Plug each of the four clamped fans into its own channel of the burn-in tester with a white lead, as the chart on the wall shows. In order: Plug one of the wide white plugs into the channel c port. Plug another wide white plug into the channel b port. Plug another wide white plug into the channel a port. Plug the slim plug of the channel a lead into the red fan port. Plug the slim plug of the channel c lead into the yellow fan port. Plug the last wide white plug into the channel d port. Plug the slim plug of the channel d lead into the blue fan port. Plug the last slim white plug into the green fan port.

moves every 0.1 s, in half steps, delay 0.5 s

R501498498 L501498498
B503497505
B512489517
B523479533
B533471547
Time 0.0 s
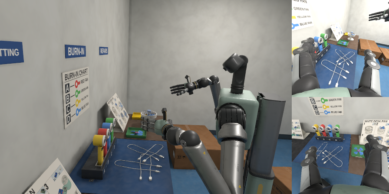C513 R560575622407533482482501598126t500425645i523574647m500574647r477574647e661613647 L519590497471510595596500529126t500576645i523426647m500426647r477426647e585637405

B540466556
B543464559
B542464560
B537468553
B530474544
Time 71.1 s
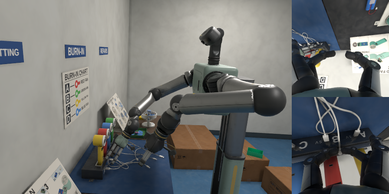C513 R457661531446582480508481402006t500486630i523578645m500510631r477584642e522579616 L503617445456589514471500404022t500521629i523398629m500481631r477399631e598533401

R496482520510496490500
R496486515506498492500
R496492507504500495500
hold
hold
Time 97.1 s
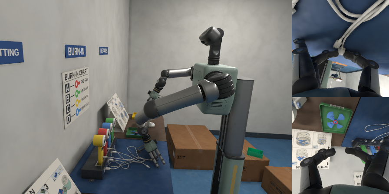C513 R510616656455589489523500403022t500479629i523602629m500519631r477602629e610541692 L526679559542591503470511595011t500517628i523406636m500488630r477408638e515573497

L499496517504488501500
L498494524504482501500
L496496527504478501500
L494498529503476500500
L494502529500476500500
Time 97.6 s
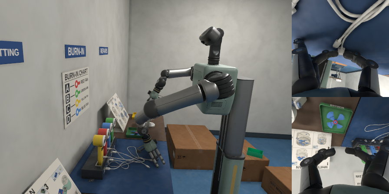C513 R510617656455589489523500403022t500479629i523602629m500519631r477602629e610541692 L526679559542591504469511594010t500516629i523406636m500488631r477411640e515573497

L496504527502478501500
L498504519502482501500
L498504512502488501500t500497498i500501501m500506497
Lt500499500m500502499
R501498498 Lt500501500i500501501m500501500r500499500
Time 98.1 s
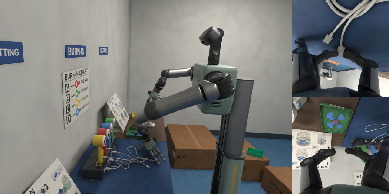C513 R510617656455589489523500403022t500479629i523602629m500519631r477602629e610541692 L525678566540591512453509588010t500515629i523408638m500488631r477413641e515575496

Lm500499500
Lt500502500
Lt500503500m500499500
Lt500504500m500497500r500501501
Lt500505500i500501500m500494500r500495497
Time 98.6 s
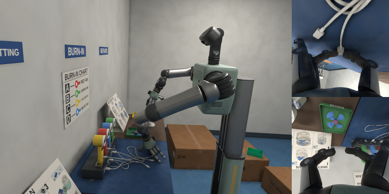C513 R510616656455589489523500403022t500479629i523602629m500519631r477602629e610541692 L523678571538591517442510581010t500515628i523406636m500487631r477413641e517577497

Li500499499m500494500r500491493
Li500498498r500489492
Li500495495m500499500
Lt500501501i500494495m500501500r500494495
Li500494495r500496497
Li500497498r500496497
